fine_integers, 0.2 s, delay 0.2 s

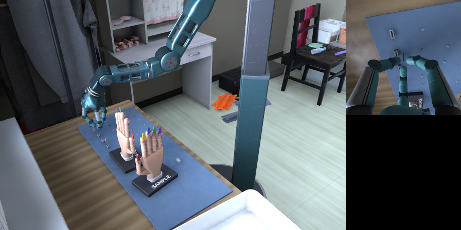R 533 248 47, -1 0 -100, -99 -15 1, 17, tips 0 -16 152, 15 8 152, -15 8 152. Base. Camera -41 1267 783, 19 -82 -53, -98 -20 -4
53250,24825,4674,23728,-20496,-56,1685,0,-1639,15213,1463,845,15175,-1463,845,15186,0,0,0

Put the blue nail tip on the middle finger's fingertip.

53255,24833,4064,23744,-20510,-49,1008,0,-1391,15080,1133,628,15060,-1133,627,15071,-9,0,-3
